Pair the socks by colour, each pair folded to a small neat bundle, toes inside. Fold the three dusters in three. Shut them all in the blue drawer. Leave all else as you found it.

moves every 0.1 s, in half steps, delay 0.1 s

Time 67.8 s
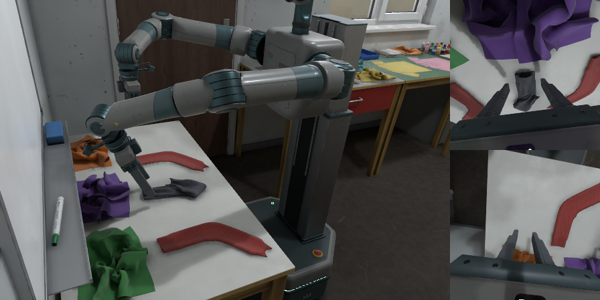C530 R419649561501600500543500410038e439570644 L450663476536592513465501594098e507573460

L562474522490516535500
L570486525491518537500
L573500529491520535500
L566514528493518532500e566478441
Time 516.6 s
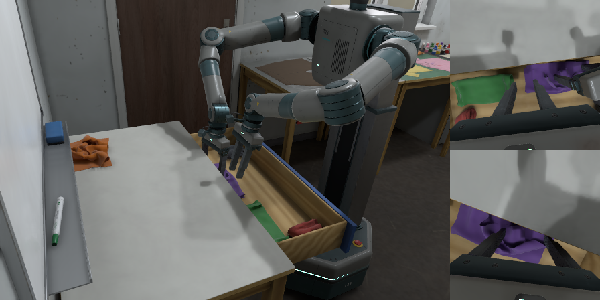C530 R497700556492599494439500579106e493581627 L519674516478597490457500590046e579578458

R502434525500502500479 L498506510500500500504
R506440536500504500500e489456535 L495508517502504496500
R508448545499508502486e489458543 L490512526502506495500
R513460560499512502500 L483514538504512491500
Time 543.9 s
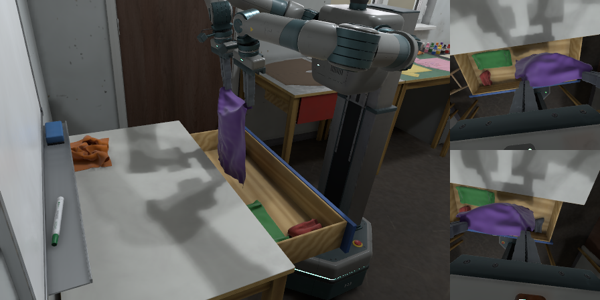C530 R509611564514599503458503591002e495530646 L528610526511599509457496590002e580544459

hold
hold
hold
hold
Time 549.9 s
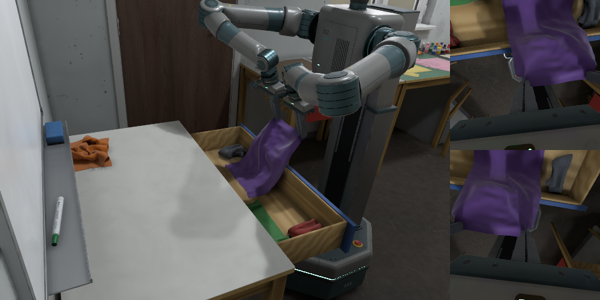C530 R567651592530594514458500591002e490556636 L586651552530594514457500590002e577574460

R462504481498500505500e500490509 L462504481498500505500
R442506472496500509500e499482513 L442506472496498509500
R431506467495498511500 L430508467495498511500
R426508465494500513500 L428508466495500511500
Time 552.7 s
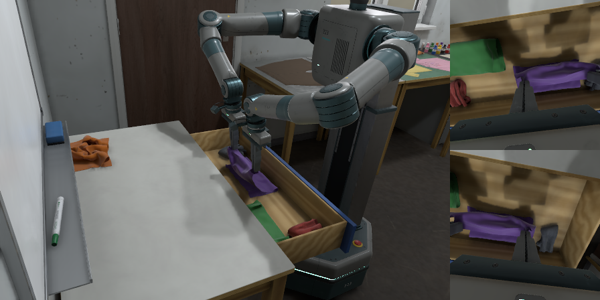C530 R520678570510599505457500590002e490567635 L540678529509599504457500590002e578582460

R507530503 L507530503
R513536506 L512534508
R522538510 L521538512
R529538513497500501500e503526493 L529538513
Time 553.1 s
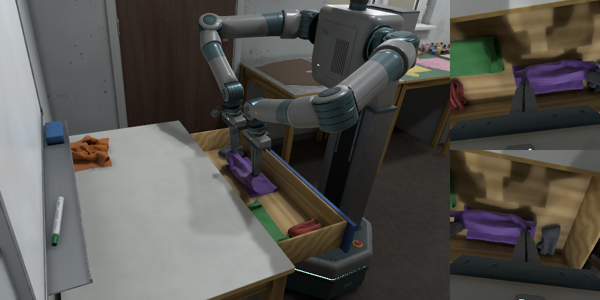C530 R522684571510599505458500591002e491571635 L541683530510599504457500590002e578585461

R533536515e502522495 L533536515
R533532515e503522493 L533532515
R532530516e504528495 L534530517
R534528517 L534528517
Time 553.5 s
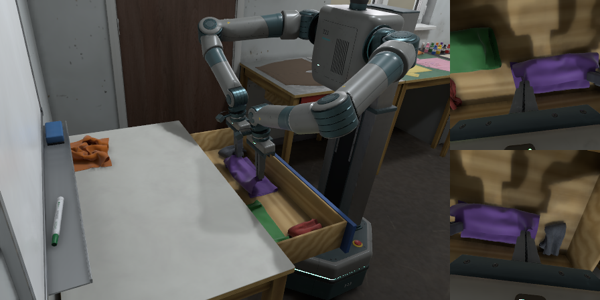C530 R527689573509599504457500590002e491574634 L546689532509599504457500590002e579590462

R534526517 L534526517
R535524515 L535526515
R535526515 L535526515e502518505
R535528515 L535528515
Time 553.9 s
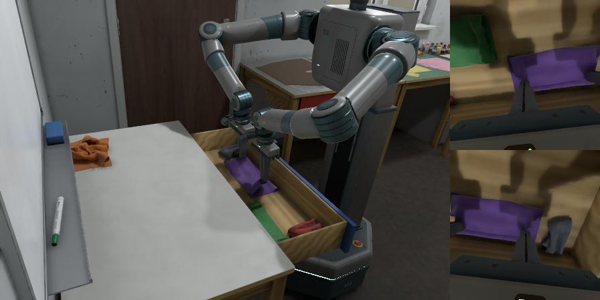C530 R532694575509599504458500591002e492579634 L551694535509599504457500590002e580593462

R532528516 L532528516
R532528516 L532528516
R528524515 L527524514
R524520511e506532505 L524520511
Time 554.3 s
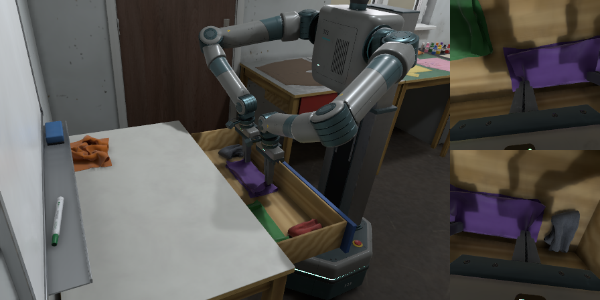C530 R537698578509599504457500591002e492584634 L556698537509599504457500590002e580597463

Re506528507
R507506503
hold
hold
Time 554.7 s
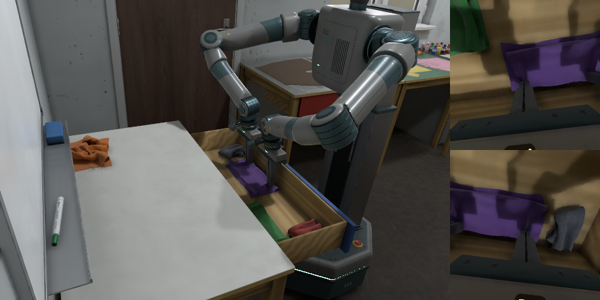C530 R538700579509599504457500591002e493587635 L558700538509599504457500590002e581598463

L502500501
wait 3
R502502501 L504504502
R504506502500500500510 L504510502500500500510
R503506503500500500506 L504510500500500500506
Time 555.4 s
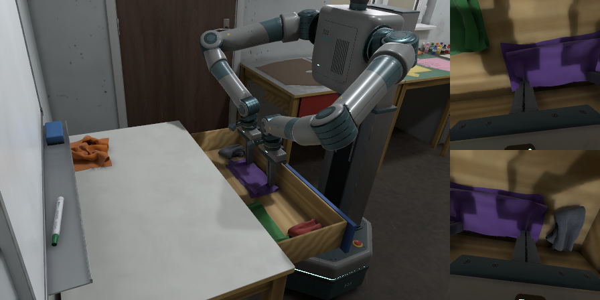C530 R539701579509599504458500591005e493587635 L558700538509599504457500590012e581599464

R500504504500500500508
R499500506 L504502495500500500507
R498500510500500500507 L506500492500500500514
R497498512 L508498488
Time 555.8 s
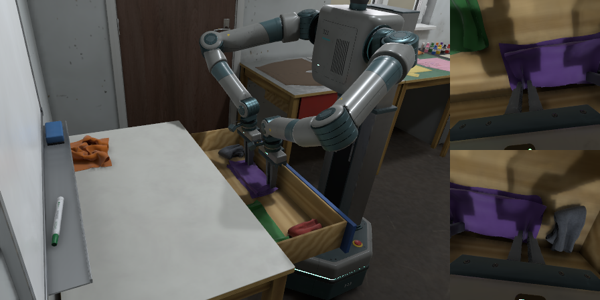C530 R538701579510599504458500591020e493588636 L558701538510599504457500590020e581599463

R496498514500500500507 L508498488500500500507
R494498513 L508498488
R496500514500500500507 L508500488500500500507
R497500512 L507500490
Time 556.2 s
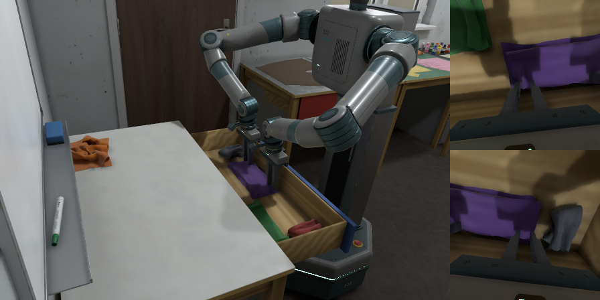C530 R537701581510599504458500591034e493587638 L559701536510599505457500590034e583599462

R498498510 L506500492
hold
hold
hold
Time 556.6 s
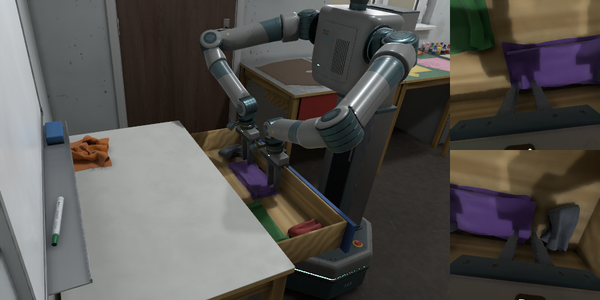C530 R537701583510599504458500591034e493587640 L560701535510599505457500590034e584599461

hold
R500484500502500501504 L501484498500500500504
R500470500 L501468498
R498450499e492460499 L498448499
R496434498499500502503e490448502 L496434498499500502500
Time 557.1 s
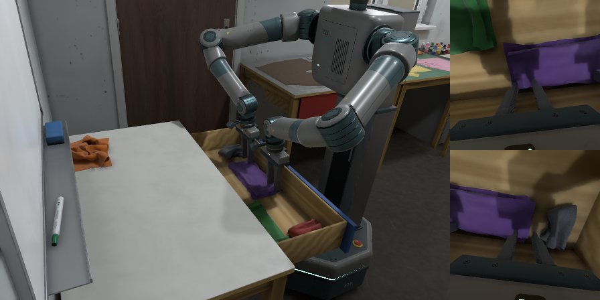C530 R537698582510599505458500591038e492585640 L560698534510599505457500590038e584597460

R487412494498500504500e488432508 L487412494498500504500
R480396491497500507503e489422510 L478396490497500507506
R473390486496498509500e489418515 L473390488496500509500
R473400488495498511500e493424510 L471400487495500511500
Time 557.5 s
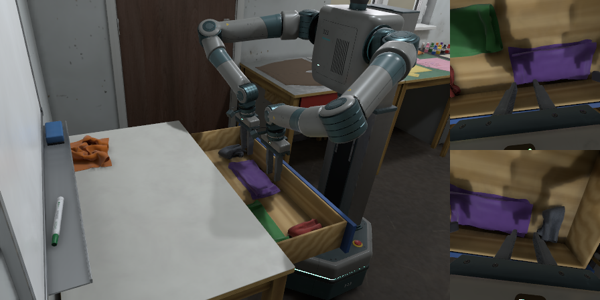C530 R534683581506600503457500590044e490573641 L557683533506600503457500590044e583587457

R480430491 L480430491
R489460495 L489460495
hold
L500494500
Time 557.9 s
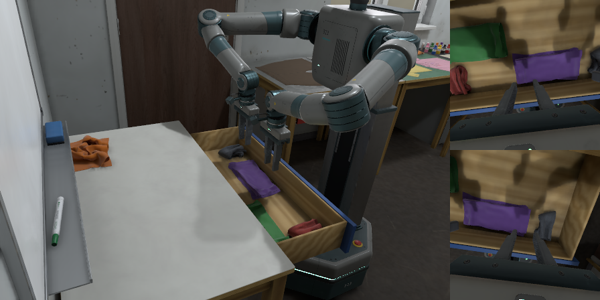C530 R531674580503600501457500590044e490566642 L554674532503600502457500590044e583581456

hold
hold
R490484502498500504497 L489482504497500503497
R478466505498500505500 L477466507496500505500e480472511
R464444508496500509500 L461442513496500509500e473458516
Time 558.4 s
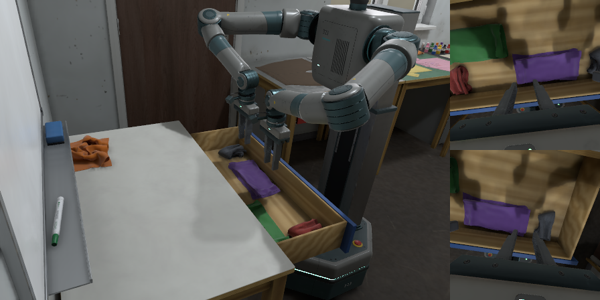C530 R530672580502600501457500590041e490565643 L552672532502600501457500590041e581580457

R453428512495500511500 L449428517494500513500e467446520
R443420514494500515500 L439418519494500515500
R437416514493500516500 L432416520493500516500
R431422513493500516500e508438556 L428420520493500516500
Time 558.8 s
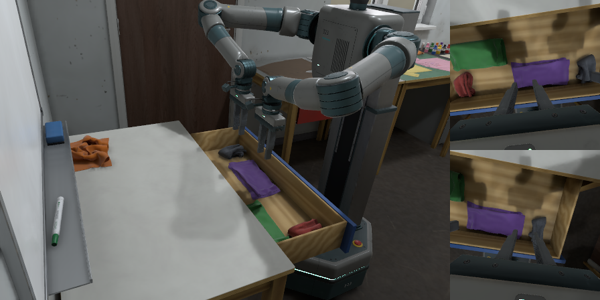C530 R521661582495600498457500590041e490555651 L543661535495600498457500590041e576571460

R429430512492500518500e510446552 L422430518492500518500
R423444512492500518500e510458551 L418442518492500518500
R417456509492502518500e509470548 L410456515490500517500
R405464508491500520500e510480552 L398462514489500519500
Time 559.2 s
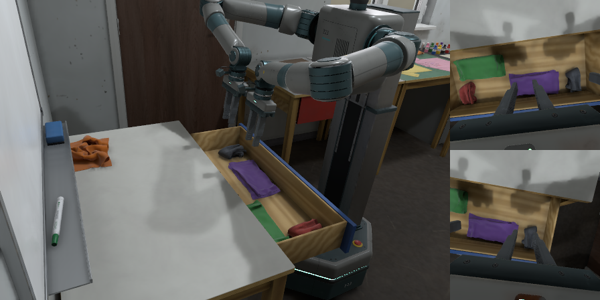C530 R509651583485599493457500590041e492548659 L530651537486599493457500590041e570564465

R395468506490500522500e510486552 L387468513490500522500
R386470504489500524500e510490546 L376470513489500524500
R383472503489500526500e509494543 L372472511489500526500
R381472502489500526500e509500539 L373474509489500526500
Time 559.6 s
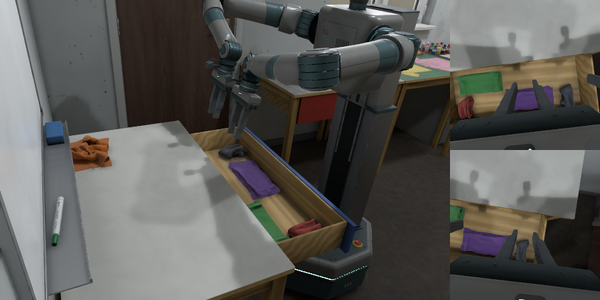C530 R491647584474596487457500590041e493545667 L511646539475596487457500590041e563561473

R385476502489500524500e508502536 L376476508489500526500
R393478500490500522500e506508531 L386480506490500522500
R403482501491500520500e505508524 L395482504491500520500
R421484500493500516500e503506517 L415484504492500518500
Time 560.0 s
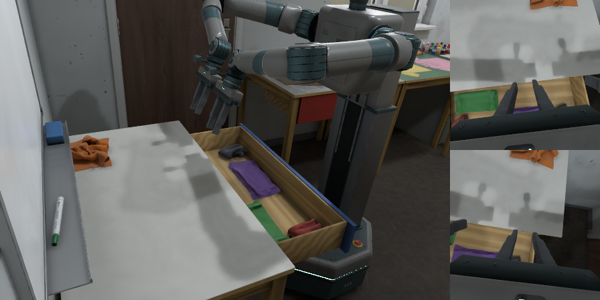C530 R473643584463591482457500590041e494546673 L492643540464591482457501590041e558560482

R441488500494500513500 L436488502495502515500
R463490499496500509500 L460490502
L480494500
hold
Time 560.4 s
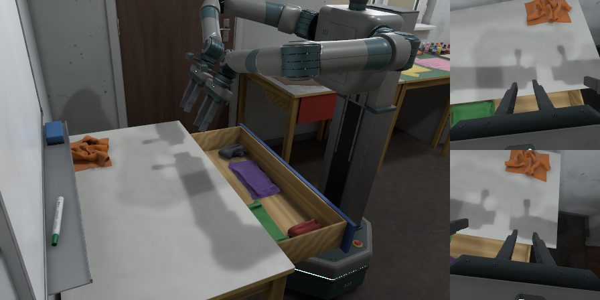C530 R466642584458589480457500590041e495546675 L483642541458589480457500590041e556560485

L501498498499500502500
L503498499
hold
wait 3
L503498497
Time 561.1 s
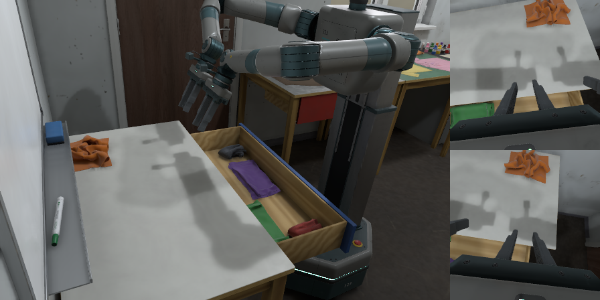C530 R465642584458588480457500590041e495546675 L483642541457588480457500590041e556560485

R503498497
hold
hold
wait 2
B503499500
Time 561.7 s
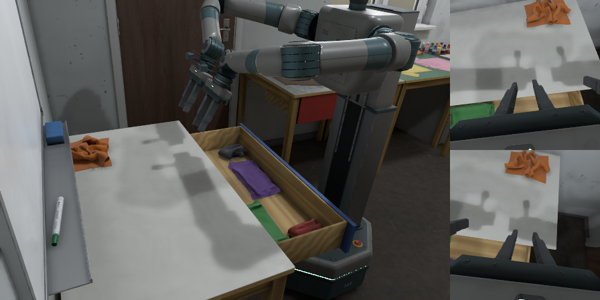C530 R465642584458588480457500590041e495546675 L483642541457588480457500590041e556560485

B511495500
B522490500
B532486501
B540483501
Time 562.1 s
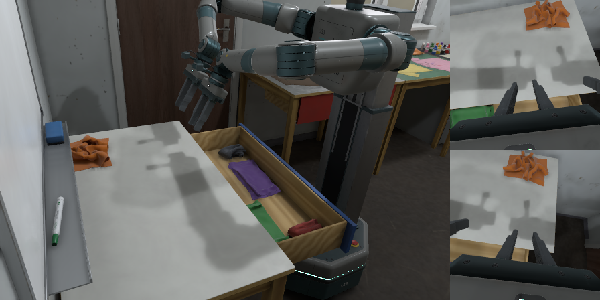C530 R457642583457588480457500590041e486546674 L475641540457588480457500590041e547560484

B545480500
B546480500
R505494502 B544481501
B538483501
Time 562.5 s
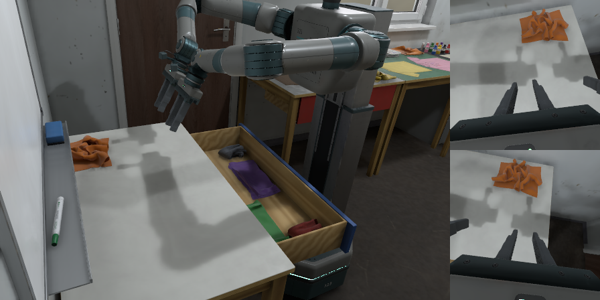C530 R435643583458588480457500590041e465546673 L453642539458588480457500590041e526560484

B530487500
B520492500
hold
hold
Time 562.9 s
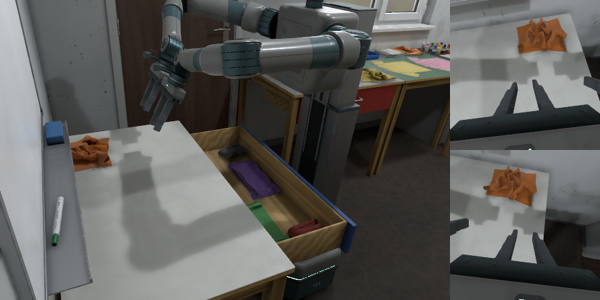C530 R425642582458588480457500590041e455546673 L443642538458588480457500590041e516560483

hold
hold
hold
hold
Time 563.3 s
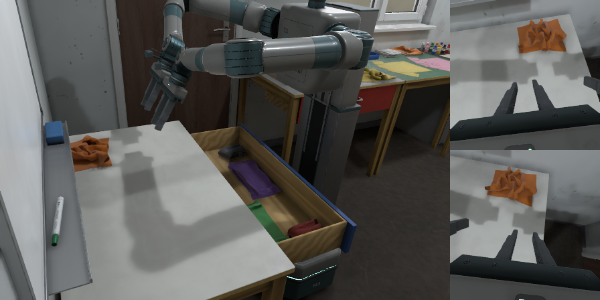C530 R426642582458588480457500590041e455546673 L444642539457588480457500590041e517560483

hold
hold
hold
hold
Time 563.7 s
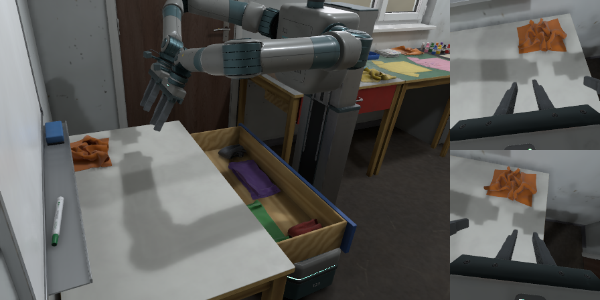C530 R426642582458588480457500590041e455546673 L444642539458588480457500590041e517560483

hold
R488508492 L488508492
R474520484499500502500 L473520488499500502500
R455532473 L454534480
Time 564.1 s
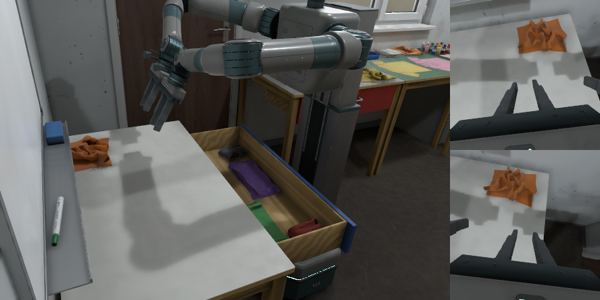C530 R424643581458588479457500590041e455547672 L442643538457588480457500590041e516561483

R441544465498500504500e485532451 L439546475498500504500
R430550460498500504500e483538444 L429552468
R425554458498500505500e484540442 L423556466498500505500
R425554458e485544436 L423556466
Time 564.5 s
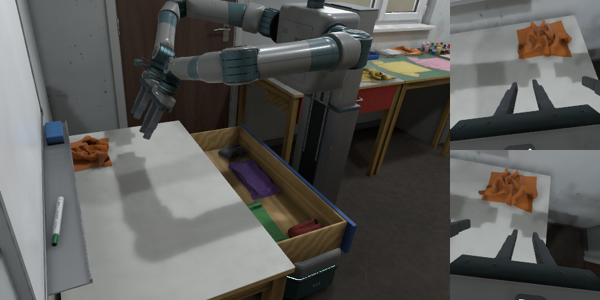C530 R414651575457588479457500590041e452552665 L431651533457588479457500590041e515567487

R426552460e488544440 L425552466
R428550461e489542436 L427550467
R429546462 L427546467
R431544463 L429546468
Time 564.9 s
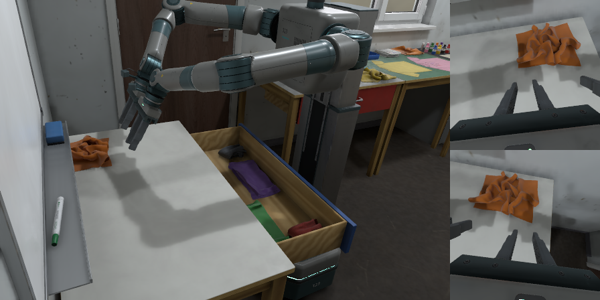C530 R402660569456587479457500590041e451558655 L419660528456587478457501590041e512574492

R433542463 L432542470e485542553
R442536468 L442538474e487538553
R454528475 L453528479
R472516485 L473516488
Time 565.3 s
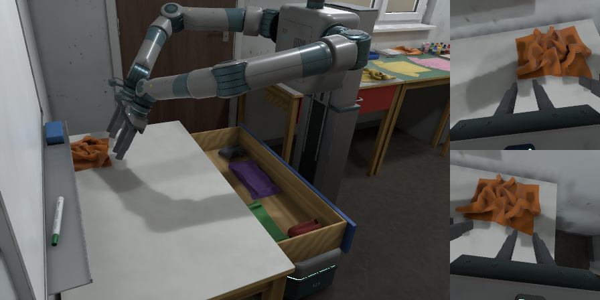C530 R392666564456587479457500590041e450564647 L409667524456587478457501590041e510580500

L488506492
hold
hold
hold
R497500497499502502497 L495500496497500507497
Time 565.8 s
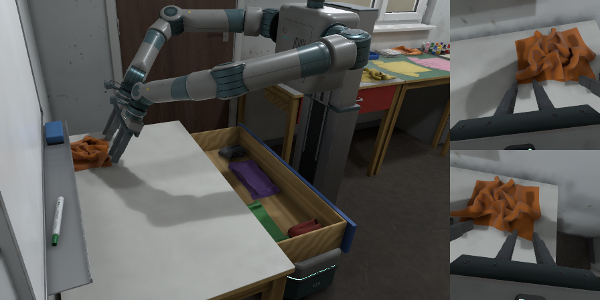C530 R390667563455587478457500590041e450565645 L407668523455587478457500590041e510581501

R492504494 L487502494494500513500
R488506492 L482506492493500516500
R486508492 L480506491493500516500
R488508492 L483508490
